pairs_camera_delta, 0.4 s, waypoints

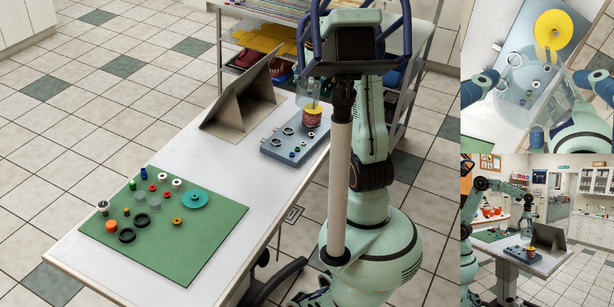R 297 -262 1814, 0 77 64, 81 37 -45, 85, tips 0 -52 147, 43 25 147, -44 25 147. Base. Camera 1225, 0 -76 -64

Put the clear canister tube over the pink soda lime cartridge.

position x=+36 y=-27 z=+46 rotation rx=+0.5 ry=+3.0 rz=+1.9 grip=-15 thumb thumb_x=+0 thumb_y=+11 thumb_z=-1 index index_x=-14 index_y=-6 index_z=-2 middle middle_x=+16 middle_y=-9 middle_z=-2 | base forward=+0 left=+0 turn_left=+0.0
